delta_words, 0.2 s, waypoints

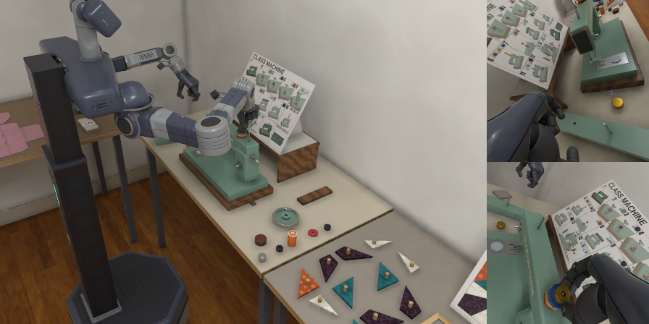R 6 835 1478, 0 100 1, 16 -1 99, 14, tips 8 33 123, 24 65 125, 6 60 123, -10 42 56, -22 42 51. L -247 929 1890, -5 99 -9, -89 0 46, 29, tips 16 -16 107, 16 -78 108, 6 -43 74, -10 -40 66, -21 -39 59. Base. Camera 1879, 0 56 83, 100 -1 0

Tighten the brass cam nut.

R left 3 away 1 tipaway 0 open 3t500498500i500502500m500502500r500499500l501499500 L right 0 tipaway 0t499500500i500500500m500500500l500500500 B500500500
